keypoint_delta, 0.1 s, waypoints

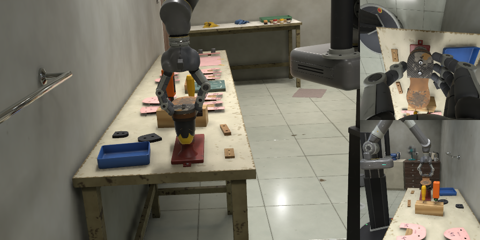R -16 337 1326, -1 100 0, -100 -1 5, 63, tips 0 -43 175, 30 37 177, 0 43 178, -30 41 178. Base. Camera 518, -2 28 96, 100 8 0

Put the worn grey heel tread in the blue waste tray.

R500500500486499501514500499t500515497i500496499m500489498r500491498 B500500500
